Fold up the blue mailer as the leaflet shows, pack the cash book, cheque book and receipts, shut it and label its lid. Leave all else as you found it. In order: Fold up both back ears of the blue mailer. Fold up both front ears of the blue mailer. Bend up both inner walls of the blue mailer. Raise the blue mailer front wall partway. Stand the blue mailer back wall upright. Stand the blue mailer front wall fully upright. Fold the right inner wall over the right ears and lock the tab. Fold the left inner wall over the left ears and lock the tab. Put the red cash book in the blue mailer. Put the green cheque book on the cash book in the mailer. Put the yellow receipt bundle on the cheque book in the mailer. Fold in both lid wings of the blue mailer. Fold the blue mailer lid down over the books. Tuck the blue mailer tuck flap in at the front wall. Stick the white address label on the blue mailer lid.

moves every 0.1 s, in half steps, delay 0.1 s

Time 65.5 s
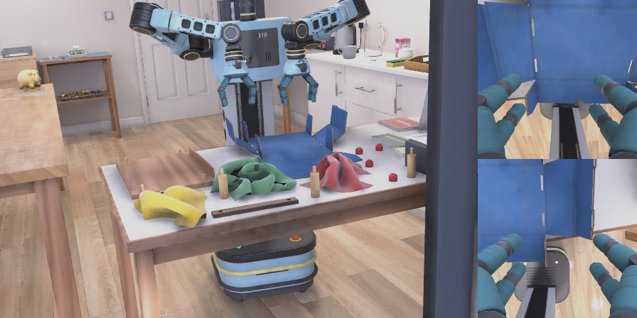C516 R495584716503596474401499483075t519454631i519546631m481546631r481455631e421511742 L542586710501600501402501482076t519546631i519454631m481455631r481546631e599518759

R515564525 L486638498
R506566512496500498500 L495638502
R500566504 L498618504
R498566504 L500590504
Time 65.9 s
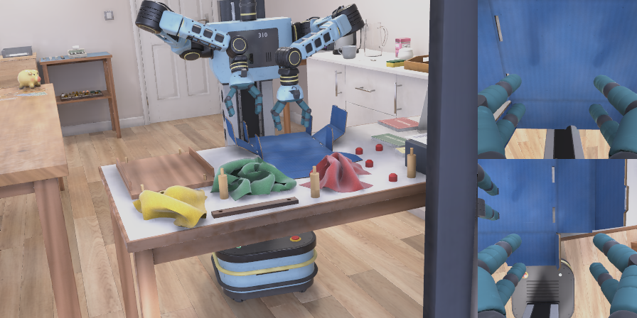C516 R499595721505593465402499482075t519454631i519546631m481546631r481455631e427511739 L537607709501600501402501482076t519546631i519454631m481455631r481546631e593528754

R498552504 L503556504
R501532503 L503530504
Li500501500
hold
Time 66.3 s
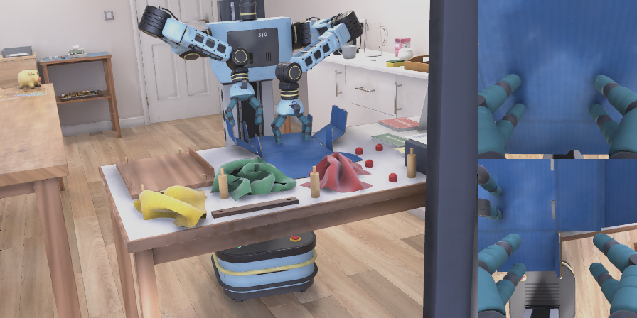C516 R499603721506593464402499483075t519454631i519546631m481546631r481455631e429516736 L537616709500600500402500482076t518546631i519454631m481454631r481546631e593532753

hold
L503524504
Li500502500
hold
R501500498
R502500496 Li500502501
hold
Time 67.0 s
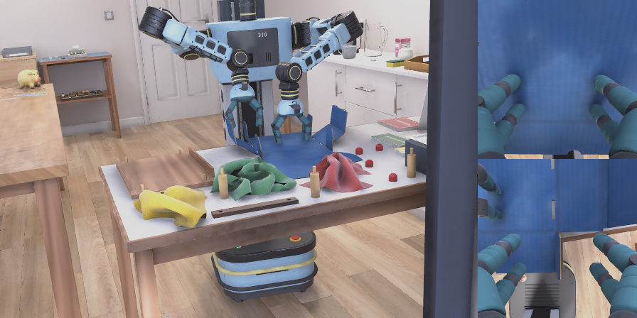C516 R499604721506593464402499483075t519454631i519546631m481546631r481455631e430516735 L537616709500600500402500482076t518546631i519454631m481454631r481546631e593533753

Lm500500501
Li500503501
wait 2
Rt500510500i500490500m500490500r500510500 Lm500500501
Rt500522500i500485500m500486500r500515500 Lr500499501
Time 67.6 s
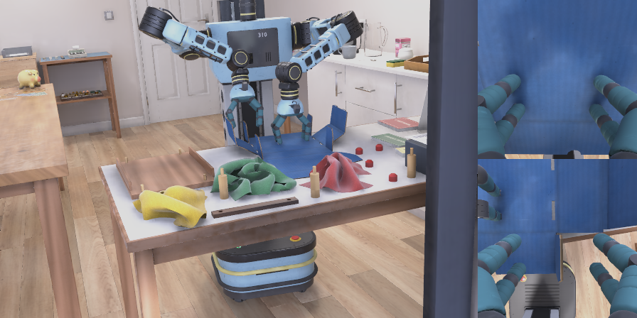C516 R499604721506593464402499483075t519455631i519545631m481546631r481455631e430516735 L537616709500600500402500482076t518546631i519454631m481454631r481546631e592533753

Rt500521500i500486500m500484499r500516499 Li500504501
Rt500515499i500488500m500484498r500516498
Rt500506500i500489500m500486498r500515498 Lm500500501
Ri500490500m500488499r500513498
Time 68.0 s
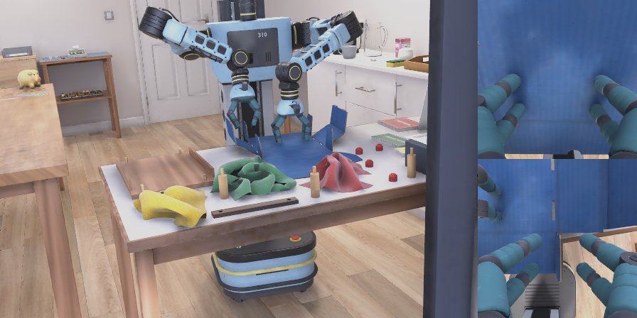C516 R499604721506593464402499483039t519476631i519531631m481530630r481471631e430516735 L537616709500600500402500482076t518546631i519454631m481454631r481546631e592533753

Rt500501500m500489499r500512498
Rm500489499r500511498 Lm500500501
Rm500489498r500511498
Rm500489498r500511498 Lt501500501i500505501
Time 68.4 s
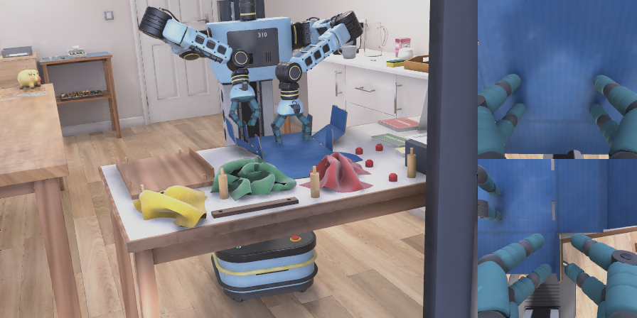C516 R499604721506593464402499483027t519479631i519522631m481516629r481486629e430516735 L537616709500600500402500482076t518546631i519454631m481454631r481546631e592533753

Rm500489497r500510497
Rm500489497r500510497 Lr500499501
Rm500488495r500512495 Li500505500
hold
Li500504500m500501500
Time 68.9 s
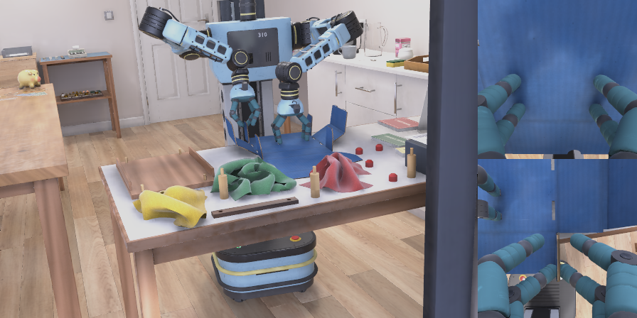C516 R499604721506593464402499483026t519479631i519521631m481508628r481494628e430516735 L537616709500600500402500482075t519546632i519455631m481455631r481546631e593533753

Lt500496500i500508500m500508500r500492500
R500502500 Lt500492500i500513500m500514500r500486500
Lt500491500i500514500m500515500r500485500
Lt500492500i500511500m500512500r500488500
Lt500496500i500507500m500508500r500492500
Lt500498500i500504500m500504500r500495500
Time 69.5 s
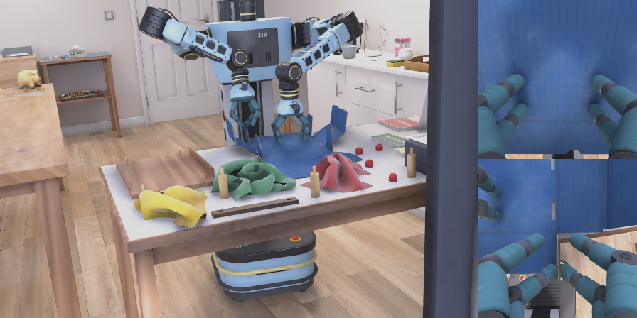C516 R499604721506593464402500483026t519479631i519521631m481508628r481494628e429516735 L537616709500600500402500482069t519543631i519458630m481457630r481544631e593533753

Lt500499500i500502500m500503500r500497500
R501502498 Lt500500501i500501501m500501501r500498501
R501498494 Li500500501m500500501r500499501
R501490485501498498500 Li500499501
R502484472 Lt500501500m500499501
R505480462
R510482452 Lr500501500
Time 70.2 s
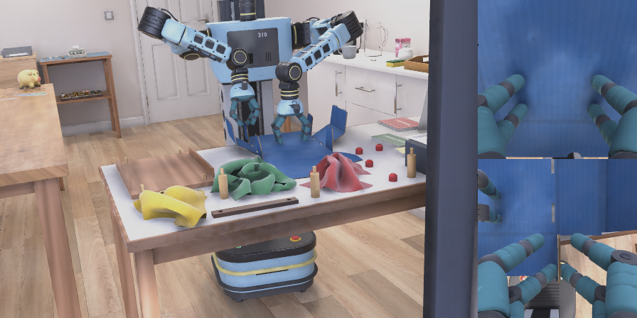C516 R499603720506593465402500482026t519479631i519521631m481508628r481494628e428516736 L537616709500600499402500482069t519543631i519458631m481457631r481544631e593533753

R512486442e509494500 Li500498500
R517494433
R518504425
R518516425
